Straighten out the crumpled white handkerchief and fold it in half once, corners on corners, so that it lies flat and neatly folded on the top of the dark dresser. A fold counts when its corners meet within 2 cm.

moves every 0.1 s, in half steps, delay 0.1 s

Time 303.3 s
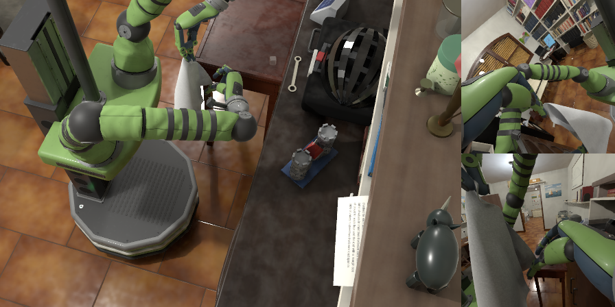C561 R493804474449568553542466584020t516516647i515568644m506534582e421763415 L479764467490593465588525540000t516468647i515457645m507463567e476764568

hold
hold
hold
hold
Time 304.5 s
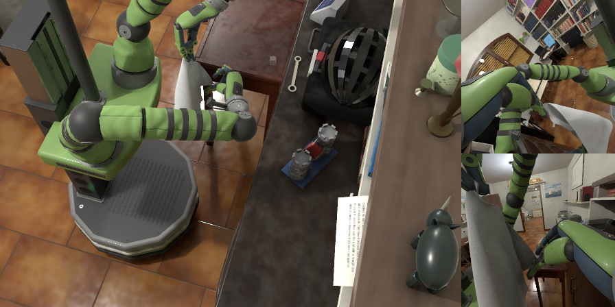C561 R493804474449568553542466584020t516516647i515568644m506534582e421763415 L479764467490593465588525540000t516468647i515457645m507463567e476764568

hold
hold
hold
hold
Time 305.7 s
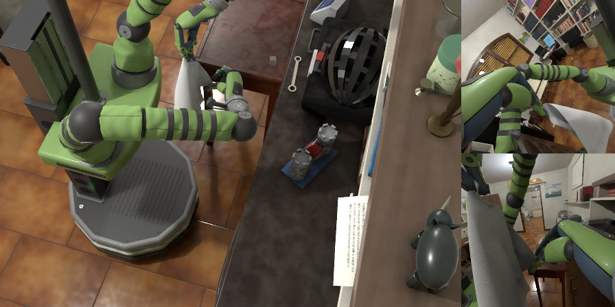C561 R493804474449568553542466584010t517524647i515564644m506534582e421763415 L479764467490593465588525540000t516468647i515457645m507463567e476764568

Rt499505499i500496500
Rt499505499i500495500
Rt499505498i500495500
Rt499505498i500495500
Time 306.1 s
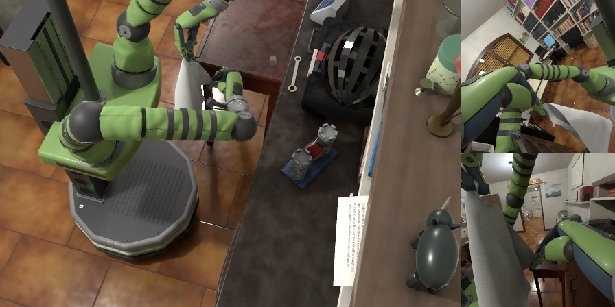C561 R493804474449568553542466584000t517532646i516559644m506534582e421763415 L479764467490593465588525540000t516468647i515457645m507463567e476764568

Rt499505499i500495500
Rt498505499i499495500m500500499
Ri499495500
Ri500494499
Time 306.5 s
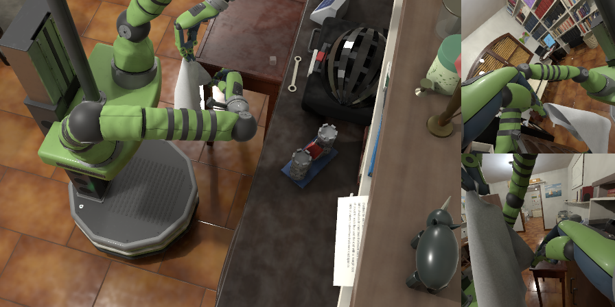C561 R493804474449568553542466584000t516539645i515555645m506534582e421763415 L479764467490593465588525540000t516468647i515457645m507463567e476764568

Ri501492499
Rt499508499i501490496m500500498
Rt501520497i503479491m501500496
Rt502533492i505470483
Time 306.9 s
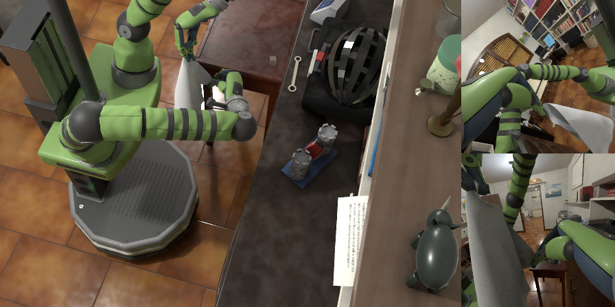C561 R493804474449568553542466584000t516539645i515553645m506534581e421763415 L479764467490593465588525540000t516468647i515457645m507463567e476764568

Rt502535492i505469483m500500496
Rm500500496
Rt503532492i507466482m500500496
Ri506467483m500500496
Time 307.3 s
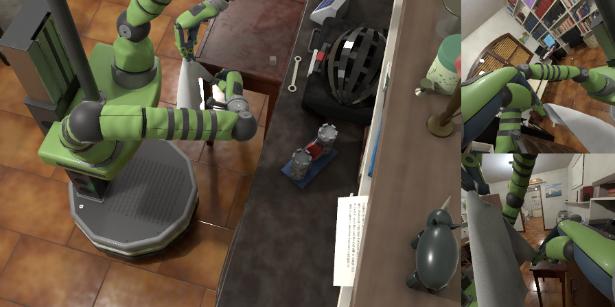C561 R493804474449568553542466584000t516544645i514553644m507534579e421763415 L479764467490593465588525540000t516468647i515457645m507463567e476764568

Rm500500496
Rm500500496
Rm500500496
Rm500500496
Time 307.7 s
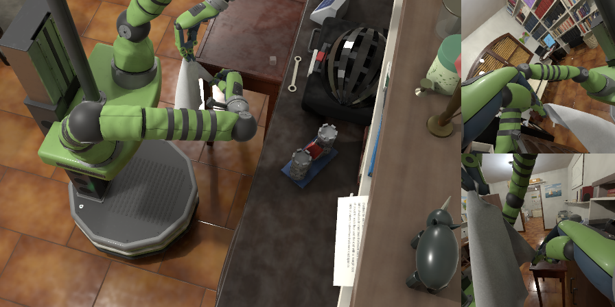C561 R493804474449568553542466584000t516544645i514553645m507534578e421763415 L479764467490593465588525540000t516468647i515457645m507463567e476764568

hold
Rm500500496
hold
Rm500500496
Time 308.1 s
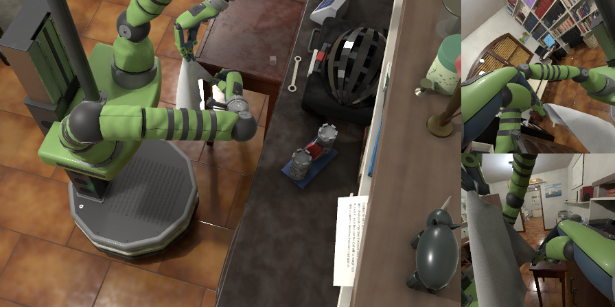C561 R493804474449568553542466584000t516544645i514553645m506534576e421763415 L479764467490593465588525540000t516468647i515457645m507463567e476764568

hold
Rm500500496
hold
Rm500500496
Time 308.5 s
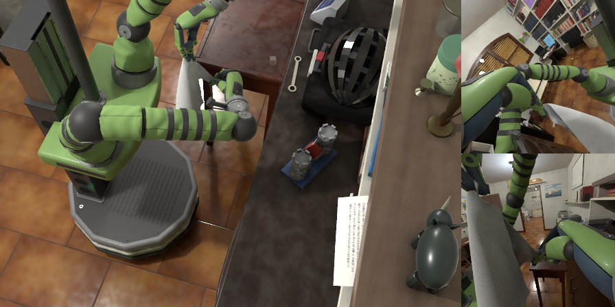C561 R493804474449568553542466584000t516544645i514553645m506534575e421763415 L479764467490593465588525540000t516468647i515457645m507463567e476764568

hold
Rm501500496
hold
Rm500500496
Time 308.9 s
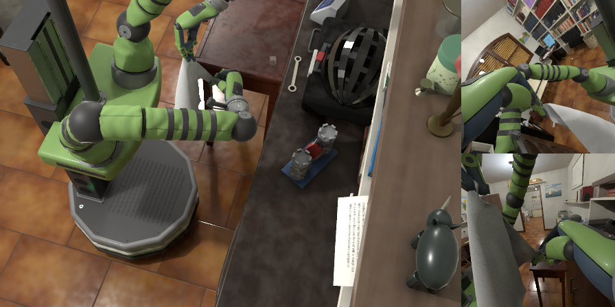C561 R493804474449568553542466584000t516544645i514553645m507534574e421763415 L479764467490593465588525540000t516468647i515457645m507463567e476764568

Rm500500496
hold
hold
Rm500500496
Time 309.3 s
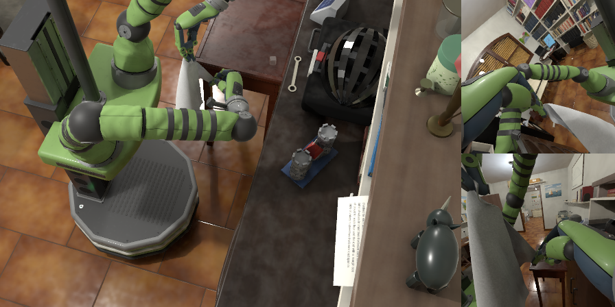C561 R493804474449568553542466584000t516544645i514553645m506534573e421763415 L479764467490593465588525540000t516468647i515457645m507463567e476764568

hold
hold
Rm501500496
hold
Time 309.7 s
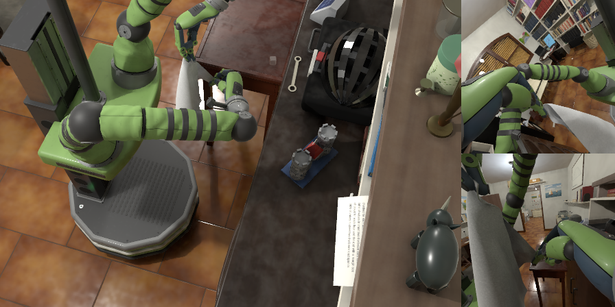C561 R493804474449568553542466584000t516544645i514553645m506533571e421763415 L479764467490593465588525540000t516468647i515457645m507463567e476764568

hold
Rm500501497
hold
hold
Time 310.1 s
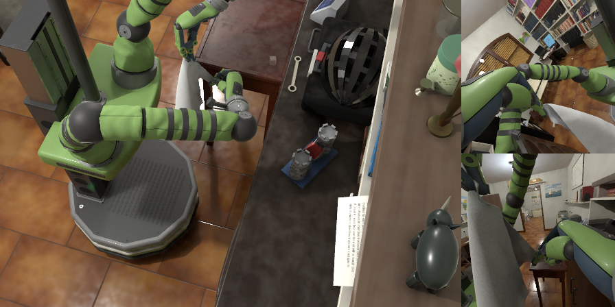C561 R493804474449568553542466584000t516544645i514553645m507533571e421763415 L479764467490593465588525540000t516468647i515457645m507463567e476764568

hold
hold
hold
hold
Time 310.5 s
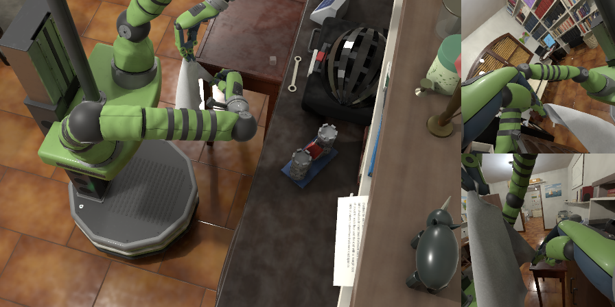C561 R493804474449568553542466584000t516544645i514553645m506533570e421763415 L479764467490593465588525540000t516468647i515457645m507463567e476764568

hold
hold
hold
hold
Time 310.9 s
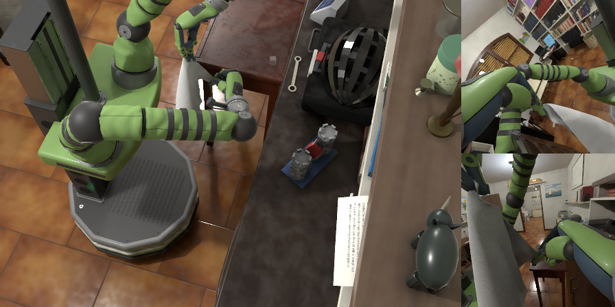C561 R493804474449568553542466584000t516544645i514553645m506533570e421763415 L479764467490593465588525540000t516468647i515457645m507464567e476764568

hold
hold
hold
hold
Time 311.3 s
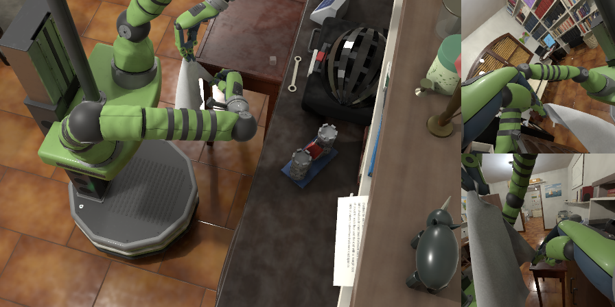C561 R493804474449568553542466584000t516544645i514553645m506533570e421763415 L479764467490593465588525540000t516468647i515457645m507464567e476764568

hold
hold
hold
hold
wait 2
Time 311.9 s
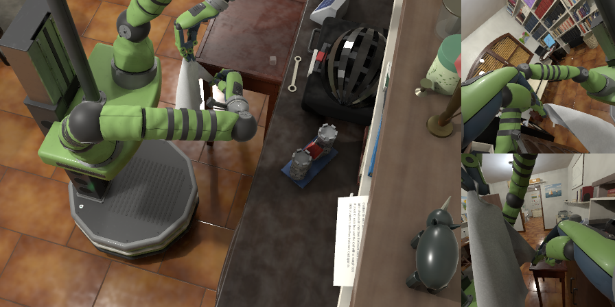C561 R493804474449568553542466584000t516544645i514553645m506533570e421763415 L479764467490593465588525540000t516468647i515457645m507464567e476764568

hold
hold
hold
hold
